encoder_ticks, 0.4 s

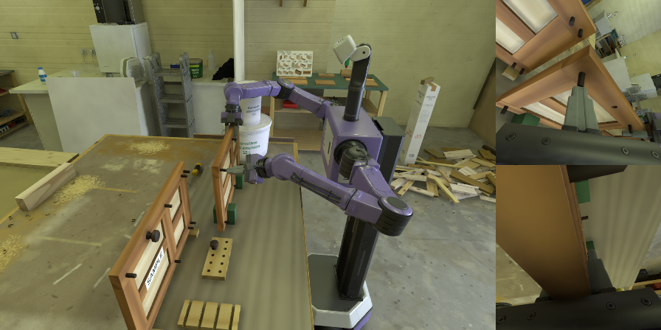R joints 113 19 82 71 96 94 114, 556 10 284, 0 38 -93, -100 2 0, 28. L joints 93 103 99 133 73 36 57, 509 321 310, 87 -35 -35, 0 -71 71, 0. Torso joints 787. Base. Camera 364 1205 866, 8 -86 -51, -100 -10 0
3329,2263,2981,2858,3136,3123,3345,28,3104,3219,3177,3560,2875,2460,2691,0,787,0,0,2048

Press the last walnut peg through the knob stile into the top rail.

3310,2266,2981,2862,3139,3105,3336,18,3100,3183,3173,3531,2849,2460,2709,0,786,0,0,2049
